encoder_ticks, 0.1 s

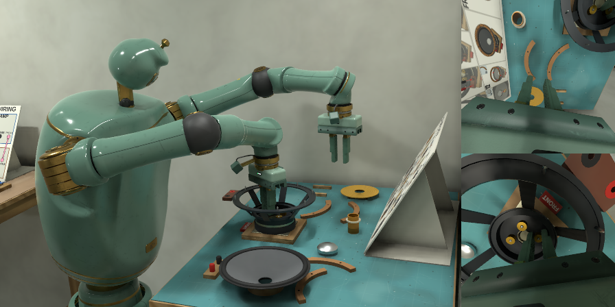R joints 120 -14 -107 76 -96 88 5, 457 135 56, 0 0 -100, -81 58 0, 15. L joints 127 38 -108 73 144 -112 -32, 621 284 165, 0 0 -100, -98 18 0, 22. Torso joints 190. Base. Camera 939 -1210 616, -38 88 -27, 92 38 -7
3415,1893,829,2916,952,3052,2101,15,3498,2483,821,2876,3685,779,1681,22,190,0,0,2048

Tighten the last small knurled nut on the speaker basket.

3407,1893,835,2910,941,3060,2428,0,3498,2482,821,2874,3685,779,1680,22,190,0,0,2048
